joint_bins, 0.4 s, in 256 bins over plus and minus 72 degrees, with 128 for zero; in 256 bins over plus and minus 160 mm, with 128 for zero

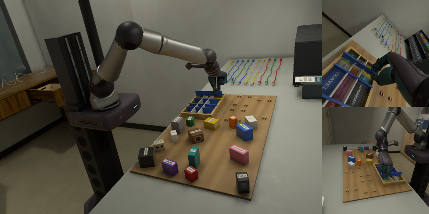R joints 14 52 56 90 -7 37 -66, 505 306 849, 4 4 -100, -4 100 4, 0, tips 15 39 124, 23 54 125, 7 53 125, -10 41 57, -21 39 56. Torso joints 576. Base. Camera 861 -785 1300, -49 77 -40, 87 47 -17

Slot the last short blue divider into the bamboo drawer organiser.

128 128 128 129 127 126 128 1 128 128 128 128 128 128 128 128 128 128 128 128 128 128 128 128 128 128 128
